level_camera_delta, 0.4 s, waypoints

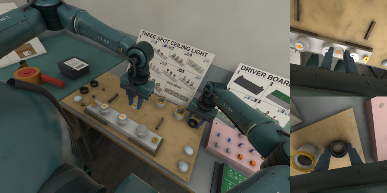R 295 496 362, 0 100 0, 79 0 -61, 41. L 11 386 349, 0 100 1, 88 0 -47, 27. Base. Camera 512, 9 70 71, 99 -13 0

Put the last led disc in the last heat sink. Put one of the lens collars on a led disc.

R500500500500500500490 L533524436499502499473 B500500500
